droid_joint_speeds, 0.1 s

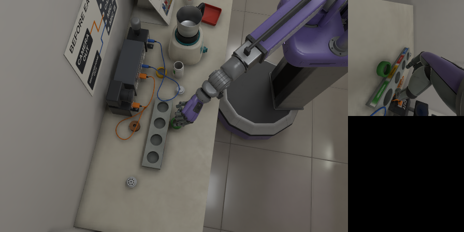R joints -39 78 49 -8 -22 -51, 605 415 84, 72 -13 -68, 18 98 -1, 40, tips 15 7 122, 15 87 122, 6 36 86, -9 32 78, -18 32 70. Torso joints 700. Base. Camera 639 785 1169, -2 -32 -95, -100 1 2

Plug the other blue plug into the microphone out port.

[-0.06, -0.14, 0.012, -0.26, 0.13, 0.29, 0.57, 0.000, 0.000, 0.000, 0.000, 0.000, 0.000, 0.000, 0.000, 0.000, 0.000, 0.000, 0.000, 0.000, 0.000, 0.000, 0.000, 0.000, 0.000, 0.00]
